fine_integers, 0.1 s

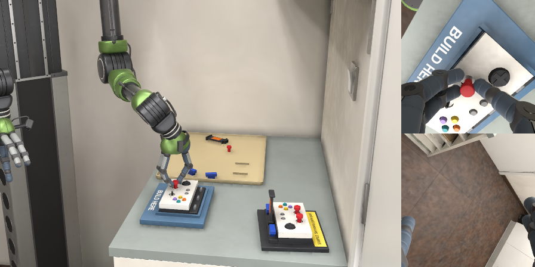R 310 -221 1003, 58 0 -82, 82 0 58, 126, tips 0 -75 146, 12 74 147, -12 74 147. L 457 197 905, 0 -4 -100, 24 97 -4, 12, tips 0 15 145, 12 -13 146, -12 -15 147. Base. Camera 1600 -653 1534, -73 61 -32, 64 77 0
30994,-22141,100306,18713,18648,5911,12610,0,-7486,14558,1151,7370,14671,-1152,7370,14671,45658,19670,90523,3790,31178,-634,1216,0,1530,14538,1151,-1316,14645,-1152,-1476,14693,0,0,0

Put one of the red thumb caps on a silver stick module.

30995,-22126,100309,18711,18648,5908,12610,0,-7483,14560,1151,7360,14675,-1152,7360,14675,45659,19674,90522,3789,31179,-635,1605,0,1781,14544,1152,-1667,14645,-1151,-1673,14698,-3,-3,0
